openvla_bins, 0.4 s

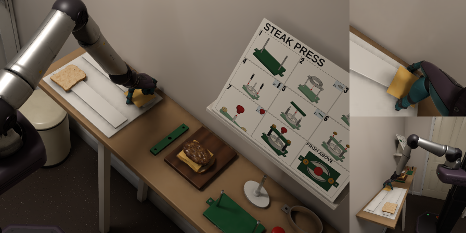R -133 -85 1922, -10 61 79, 73 -49 48, 96, tips 15 -10 124, 24 104 125, 6 104 125, -10 40 66, -21 39 60. Camera 2327, 11 -61 -78

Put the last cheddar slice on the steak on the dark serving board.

127 128 126 128 128 128 255 128 128 128 128 128 128 128 128 128 128 128 128 128 128 128
